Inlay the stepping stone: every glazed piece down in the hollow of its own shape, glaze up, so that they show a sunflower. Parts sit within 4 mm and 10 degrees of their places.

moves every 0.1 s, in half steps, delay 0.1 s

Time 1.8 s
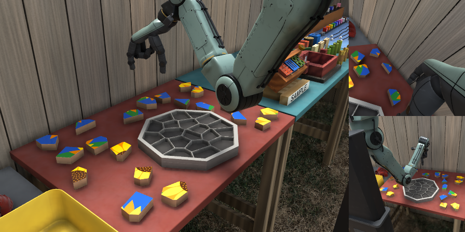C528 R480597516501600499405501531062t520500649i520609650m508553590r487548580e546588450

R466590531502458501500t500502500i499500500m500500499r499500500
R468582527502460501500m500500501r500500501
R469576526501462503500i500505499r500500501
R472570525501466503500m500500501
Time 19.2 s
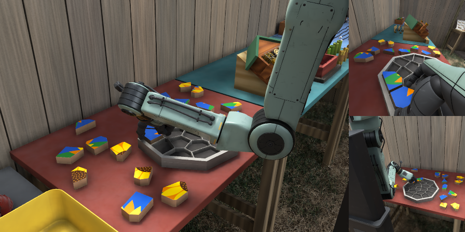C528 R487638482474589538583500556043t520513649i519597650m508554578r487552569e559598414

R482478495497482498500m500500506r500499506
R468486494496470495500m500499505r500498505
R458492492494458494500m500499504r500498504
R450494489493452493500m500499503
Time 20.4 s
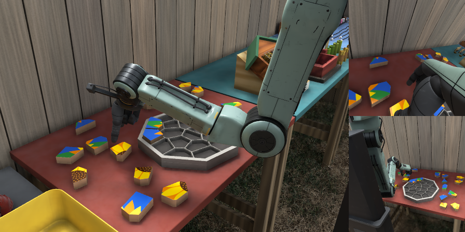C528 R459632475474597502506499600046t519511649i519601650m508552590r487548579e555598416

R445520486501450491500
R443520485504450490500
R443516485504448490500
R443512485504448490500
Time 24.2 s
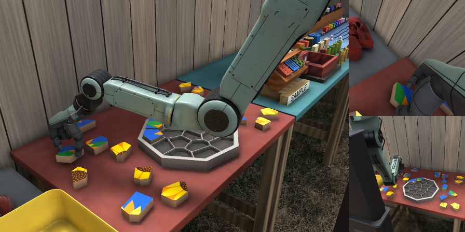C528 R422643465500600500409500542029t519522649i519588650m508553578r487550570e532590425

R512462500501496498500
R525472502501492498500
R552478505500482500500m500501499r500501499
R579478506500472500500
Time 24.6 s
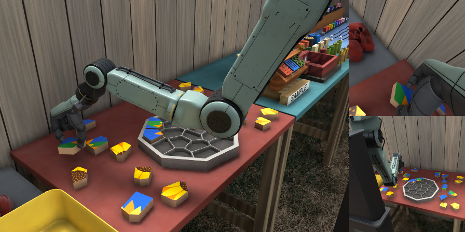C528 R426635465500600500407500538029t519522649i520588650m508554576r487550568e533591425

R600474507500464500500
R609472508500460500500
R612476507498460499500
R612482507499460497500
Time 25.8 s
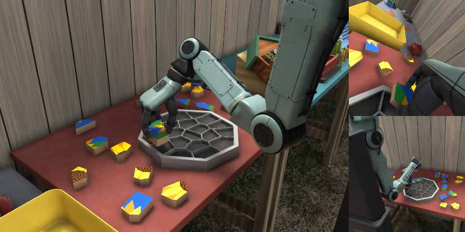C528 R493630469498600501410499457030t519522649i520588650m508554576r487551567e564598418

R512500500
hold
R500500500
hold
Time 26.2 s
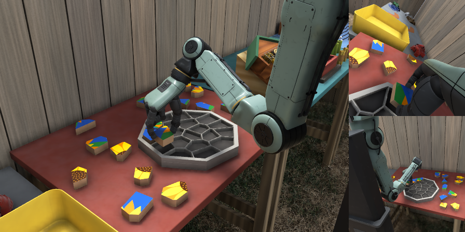C528 R495630469499600500411499454030t519522649i520588650m508554576r487551567e564598418

R500502500498500499500
R500506500
R499512502
R499518502
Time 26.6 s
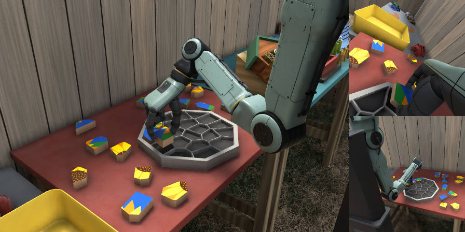C528 R495631469500600500411500454030t519522649i520588650m508554576r487551567e564598419

R500522500
R500518500
R500514500
R500514500
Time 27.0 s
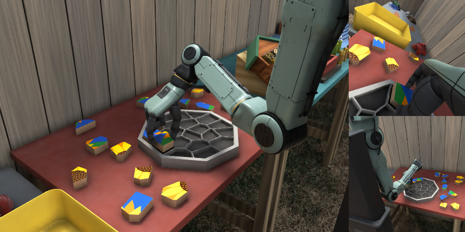C528 R495636469500600500411500454030t519522649i520588650m508554576r487551567e565598418

R500512500
R500508500
R500506500
hold
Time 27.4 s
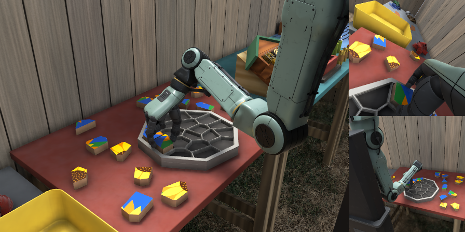C528 R495638469500600500411500454030t519522649i520588650m508554576r487551567e565599418

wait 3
R500500500t501510499i501491499
R501502498t500499500i500499500
Ri500501500
hold
Rt500501500i500502500
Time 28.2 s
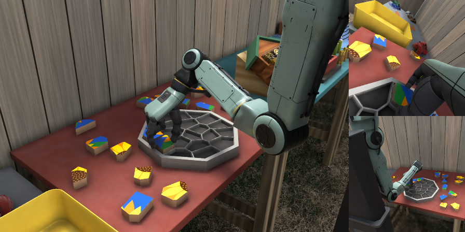C528 R495639469499600500411499454033t519520649i520588650m508554576r487551567e565599417

Rt500500499
R498496499501500498500t500496500i500506500m500500501r500500501
R497490501t500492500i500511500m500499506r500498506
R497482501501502498500m500499507r500497508
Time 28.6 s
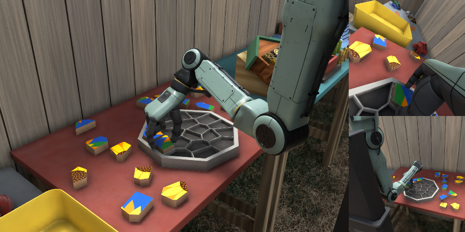C528 R495638469500600500411500454035t519519648i520591650m508554576r487551567e565599417

R494476501500506500500t500497500i500504500m500500507r500497508
R483478501500516500500m500500507r500499506
R469484500500528500500m500499506r500500504
R457488501500540500500r500501503
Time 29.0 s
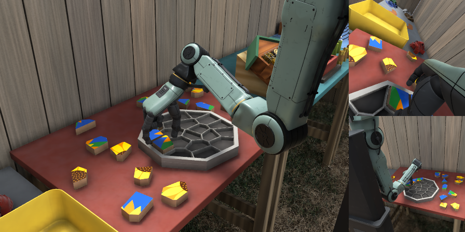C528 R493634469500600500408500460045t519513649i520599650m508553585r487548577e565598418

R451490502500546500500m500500502
R447494502500548500500m500500501r500500501
R445496501501550503500
R447500502501552503500
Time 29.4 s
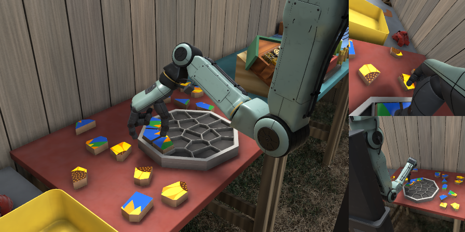C528 R482632470501600499400501492044t519513649i520599650m508553589r487549579e565599415

R447502502502552501500
R444506502502550501500
R447512502501548503500
R454520501501542503500
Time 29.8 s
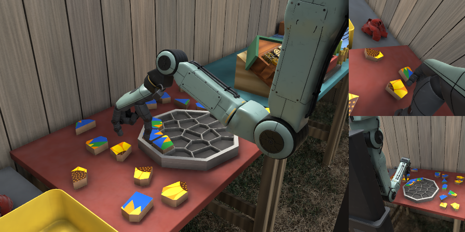C528 R470632470501600499405501531044t519513649i520599650m508552589r487548580e564599415

R461526501502536501500
R476526501502524501500
R488522500502510501500
R497512501500504500500
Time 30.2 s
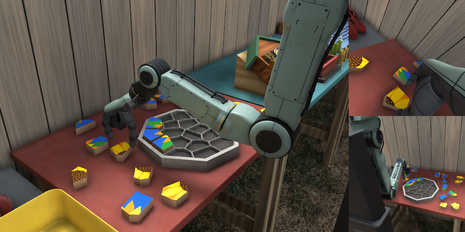C528 R462637471500600499416501555044t519513649i520599650m508552589r487548580e562598415

hold
hold
hold
R501512498502498501500t500504500i500497500
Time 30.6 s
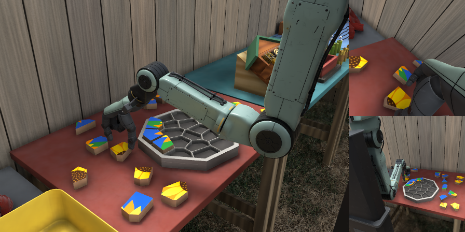C528 R461639471500600499417501556044t519513649i520599650m508552589r487548580e561598415

R502522497t500505500i500495500
R502526497t500505500i500495500
R500524500t500504500i500495500
R500514500t500504500i500495500
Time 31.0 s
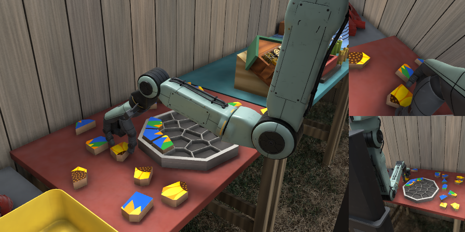C528 R462643470500600500417500556037t519518649i520594650m508552589r487548580e563599414

R500504500t500504500i500495500
Rt500504500i500495500
Rt500504500i500495500
Rt501504500i499500500
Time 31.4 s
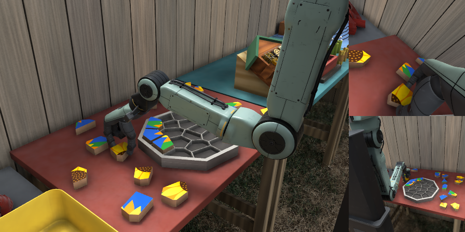C528 R462645470500600500417500556029t519522649i520589650m508552589r487548580e563599414

Rt501502500i500497500
Rt501509498i501490498m500500498r500500498
Rt501515497i503483497m500500496r500500496
Rt501517497i503482496
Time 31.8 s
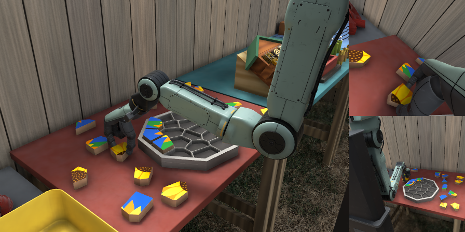C528 R462645470500600500417500556027t520524649i520587650m508552588r487548579e563599414

Rt501518497i503481496m500500496r500500496
Ri502482496m500500496r500500497
Rm500500496r500500497
R500494500m500500496r500501497
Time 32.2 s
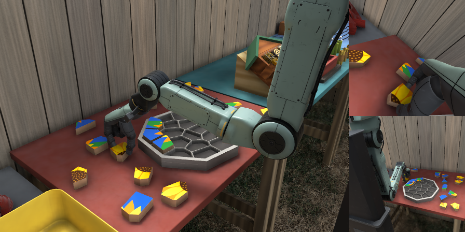C528 R462645470500600500417500556026t520524649i520586650m508553583r487548574e563599414

R500484500
R502464501m500500496r500501497
R507446504500502500500
R522438514500506500500m500501497r500501497
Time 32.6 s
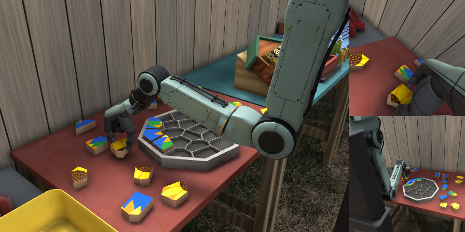C528 R462639471500600500417500556026t520524649i520586650m508553578r487550570e563599414

R539444528501510498500
R563462543501516498500
R582478554500520500500r500501499
R590490560500522500500
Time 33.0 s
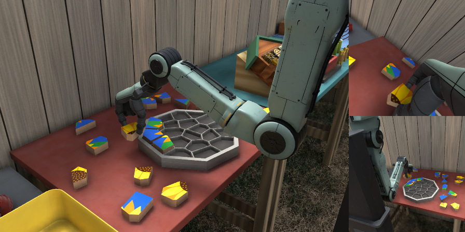C528 R473629478500600501423499564027t520524649i520586650m508554576r487550568e564599414

R592494561500522500500
R593500562499524497500
R593502562499524497500
R592506561501522498500
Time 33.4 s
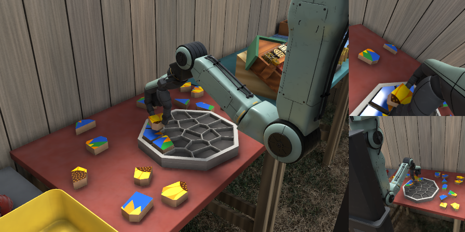C528 R493628491499600500435500576027t520524649i520586650m508554576r487551567e570599410

R590510560501522498500
R580516553501520498500
R566520545501518498500
R544518528502512497500
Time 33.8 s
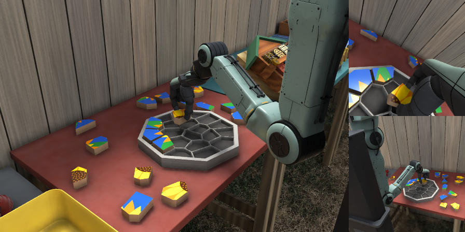C528 R512630503499600499448500585027t519524649i520586650m508554576r487551567e571599408

R522516514
R507510504501502498500
hold
R500500500
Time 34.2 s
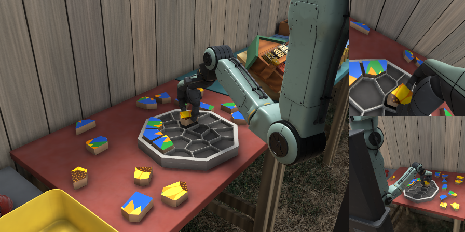C528 R516633506500600500451500587027t519524649i520586650m508554576r487551567e571599407

hold
hold
R500502500
R501508503
R501512503
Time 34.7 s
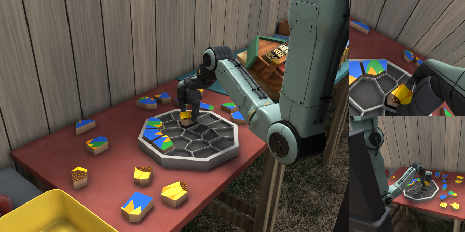C528 R516634506500600500451500587027t519524649i520586650m508554576r487551567e571599407

R500512500
R500514500
R500514500
R500510500
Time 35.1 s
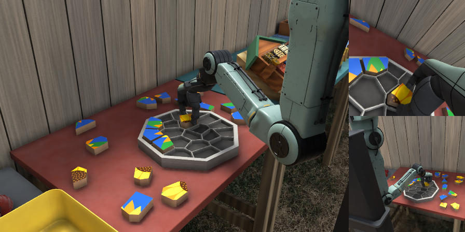C528 R516637507500600500451500587027t519524649i520586650m508554576r487551567e571599407

R500506500
hold
hold
Rt500518496
hold
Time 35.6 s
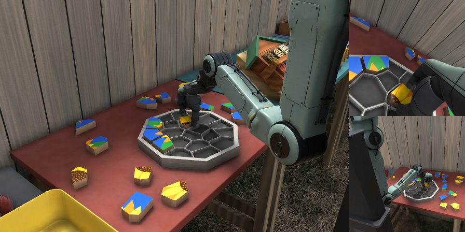C528 R516638507500600500451500587027t519524649i520586650m508554576r487551567e571599407

R500500500t500514497i502486497
Rt501504499i501495499
R500502500t501500500i500501500
Rt501500500
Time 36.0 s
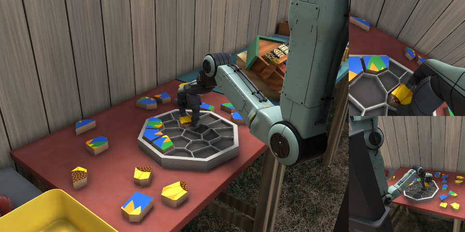C528 R516639507500600500451500587027t519524648i520587650m508554576r487551567e571599406

Rt500499500i500501500
hold
R500498500t500497500i500502500
R500494500t500494500i500507500m500499504r500499503
R500488500t500492500i500510500m500499508r500497507
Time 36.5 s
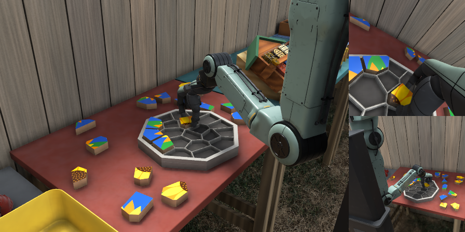C528 R516639507500600500451500587031t519522649i520589650m508554576r487551567e571599406

R501480503t500490500i500511500m500498509r500497508
R502476508501502498500t500490500i500510500m500500507r500499507
R503480528502506497500t500489500i500510500m500500505r500500505
R507486552502510494500t501491500i500509500m500501504r500500504
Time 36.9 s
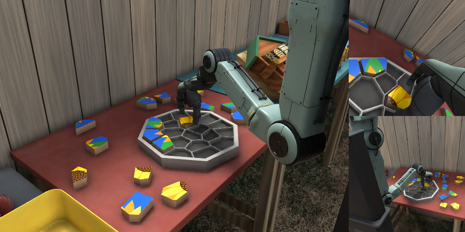C528 R517635508500600501452499588047t519511649i520602650m508552586r487548576e571599408

R509490582505516489500t500494500
R511492602506520487500
R513492610507522485500
R516494612505524484500
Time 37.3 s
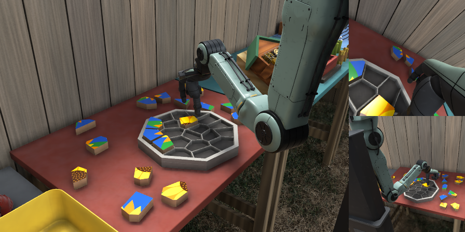C528 R519632524507600503462500593061t519502649i520610650m508553589r487548580e565598421

R516502612505524484500
R514508611507524485500
R512514605507522485500
R511518597504520486500
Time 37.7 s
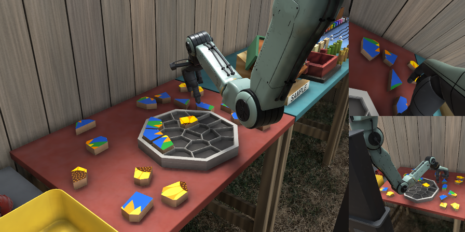C528 R523633549519598503480501598061t519501649i520611650m508553589r487548580e556593441

R511518587503518488500
R510516577505516489500
R509514572504514490500
R507512566502512489500
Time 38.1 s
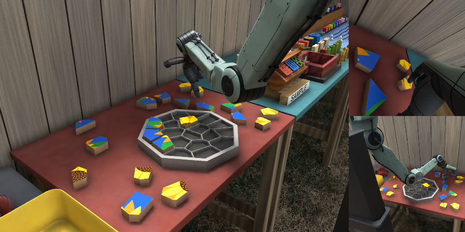C528 R526637569529596501494501600061t519501649i520611650m508553589r487548580e549584459

R507510559501512491500
R506508554502510494500
R506504546503508495500
R504502531503506495500
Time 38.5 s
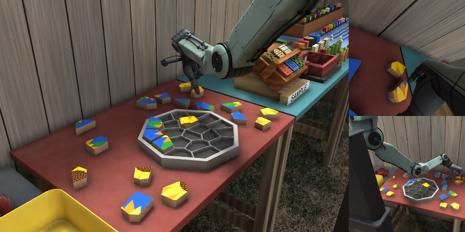C528 R528639582535594498503501600061t519501649i520611650m508553589r487548580e544572474

R502500515
hold
R502500501500500500500
hold
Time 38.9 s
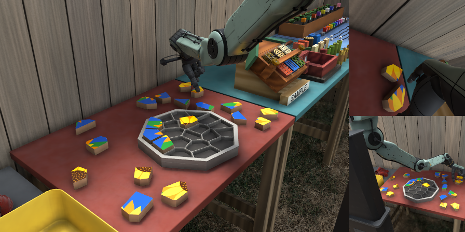C528 R529639587537593498506500600061t519501649i520611650m508553589r487548580e542567479

R500500500
R498504499t500503500i500497500
R498514499500502500500t500505500i500495500
R499524502t500505500i500495500
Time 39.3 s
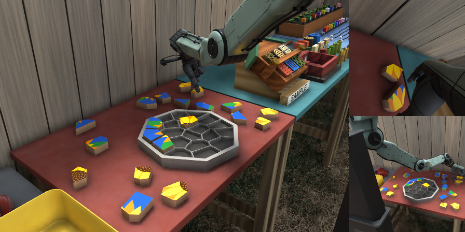C528 R529639587537593498506500600061t519502649i520610650m508553589r487548580e542566479

R499526502t500505500i500495500
R500522500502500501500t500505500i500495500
Rt500505500i500495500
Rt500505500i500495500
